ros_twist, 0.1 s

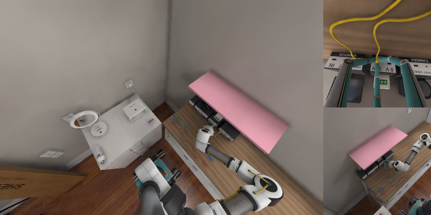R 675 -24 802, 73 -5 -68, 35 89 30, 11, tips 0 -10 198, 10 7 198, -11 7 200. Base. Camera 129 43 1759, 30 36 -88, 76 -65 0

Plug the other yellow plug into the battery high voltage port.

twist: {linear: {x: 0.023, y: -0.001, z: 0.004}, angular: {x: 0.00, y: 0.00, z: 0.00}}
gripper: {position: 0.000}
thumb: {thumb_x: 0.000, thumb_y: 0.000, thumb_z: 0.000}
index: {index_x: 0.000, index_y: 0.000, index_z: 0.000}
middle: {middle_x: 0.000, middle_y: 0.000, middle_z: 0.000}
cmd_vel: {linear: {x: 0.000, y: 0.000}, angular: {z: 0.00}}
